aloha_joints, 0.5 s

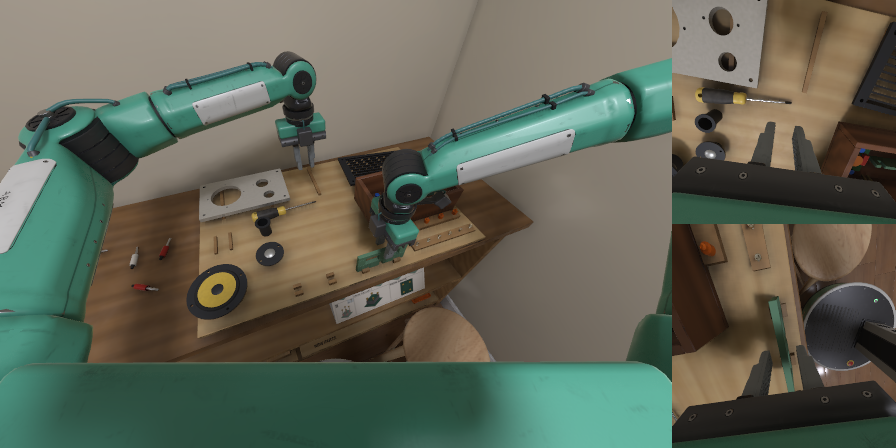R joints 118 32 -122 127 100 -63 157, 427 -116 91, 0 0 -100, -94 -34 0, 32. L joints 94 24 -87 83 93 -95 80, 649 82 169, 0 0 -100, 35 -94 0, 23. Torso joints 552. Base. Head 0 50. Camera 132 -1 538, 63 0 -77, 0 -100 0
[1.648, 0.411, -1.512, 1.454, 1.629, -1.665, 1.405, 0.21, 2.051, 0.554, -2.131, 2.225, 1.737, -1.107, 2.741, 0.29, 0.552, 0.000, 0.000, 0.000, -0.002, 0.881]

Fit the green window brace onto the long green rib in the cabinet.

[1.648, 0.411, -1.512, 1.455, 1.629, -1.665, 1.405, 0.21, 2.012, 0.543, -2.154, 2.223, 1.681, -1.082, 2.766, 0.29, 0.552, 0.000, 0.000, 0.000, -0.002, 0.881]
